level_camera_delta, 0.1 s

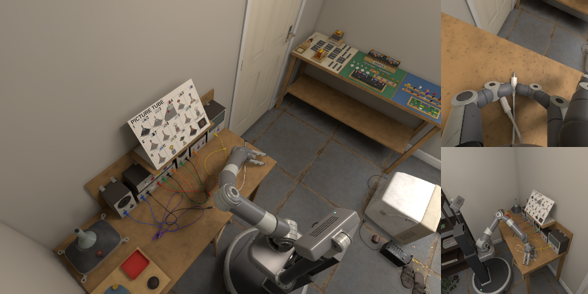R 279 1451 1006, 30 79 53, 93 -11 -35, 4, tips 0 -16 158, 30 126 156, 0 12 161, -30 128 154. Camera 1460, 6 81 59, 100 -7 0

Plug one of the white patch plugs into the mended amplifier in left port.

R500504500500500500496t500523484i500500500m500465472r500499501
